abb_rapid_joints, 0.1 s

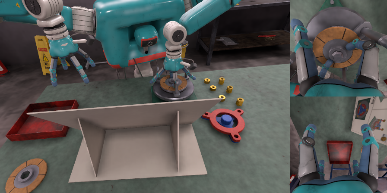R joints 106 97 -85 130 115 -89 115, 326 -339 224, -1 0 -100, 47 -88 -1, 126, tips 0 -73 123, 72 0 123, 0 72 123, -72 0 123. L joints 108 31 -98 112 -79 64 79, 345 31 81, 0 0 -100, 95 -30 0, 49, tips 0 31 111, 93 0 111, 0 -31 111, -95 0 110. Torso joints 402. Base. Camera 854 -246 490, -74 21 -64, 34 94 -9
T_ROB_R: MoveAbsJ [106.1,96.6,-85.4,129.5,114.9,-89.0,115.5], vmax, fine, tool0;
T_ROB_R: g_MoveTo 126.1;
T_ROB_R: Set_thumb [0.0,-72.6,123.2];
T_ROB_R: Set_index [72.4,0.0,123.3];
T_ROB_R: Set_middle [0.0,72.4,123.3];
T_ROB_R: Set_ring [-72.4,0.0,123.3];
T_ROB_L: MoveAbsJ [108.4,31.3,-97.5,111.9,-78.6,64.2,79.3], vmax, fine, tool0;
T_ROB_L: g_MoveTo 48.6;
T_ROB_L: Set_thumb [0.0,31.3,111.4];
T_ROB_L: Set_index [93.0,0.0,111.4];
T_ROB_L: Set_middle [0.0,-30.6,111.3];
T_ROB_L: Set_ring [-95.2,0.0,109.5];
Set_torso [401.5];
Set_base [0.0,0.0,0.0];

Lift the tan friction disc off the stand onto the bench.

T_ROB_L: MoveAbsJ [108.2,31.3,-97.7,111.9,-78.7,64.1,79.3], vmax, fine, tool0;
T_ROB_L: g_MoveTo 42.7;
T_ROB_L: Set_thumb [0.0,26.4,111.4];
T_ROB_L: Set_index [96.0,0.0,108.3];
T_ROB_L: Set_middle [0.0,-25.6,111.2];
T_ROB_L: Set_ring [-97.1,0.0,108.5];
